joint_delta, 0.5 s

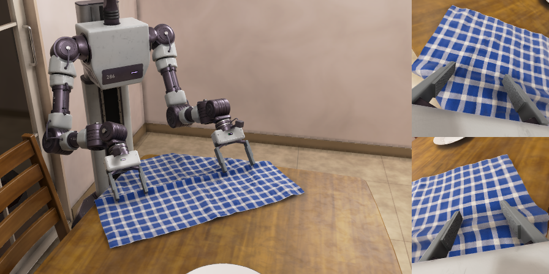R joints 26 20 -23 102 -6 -73 -140, 673 -215 28, 78 -10 -62, -12 -99 0, 83. L joints 30 -4 3 91 -1 -76 -7, 710 180 31, 70 -7 -71, -9 -100 0, 104. Torso joints 603. Camera 1791 -636 813, -76 48 -44, 53 85 0

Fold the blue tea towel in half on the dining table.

R533503478411504573508500 L535505484400516573508500
